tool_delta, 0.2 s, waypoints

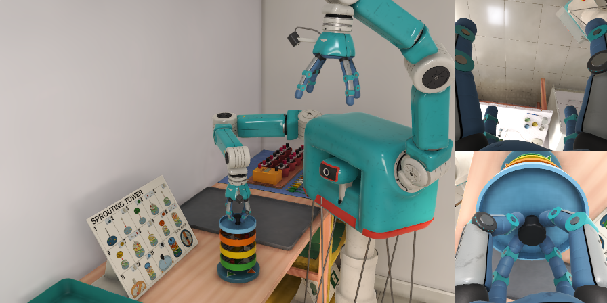R 22 706 1434, 0 100 1, -73 -1 68, 26, tips 0 -19 123, 20 0 123, 0 20 123, -19 0 123. L 210 201 989, -8 100 -4, -39 0 92, 126, tips 0 73 123, 73 0 123, 0 -73 123, -73 0 123. Base. Camera 916, -1 31 95, 100 2 0

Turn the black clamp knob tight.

R501500499500500472504t500497500i503500500m500502500r498500500 B500500500
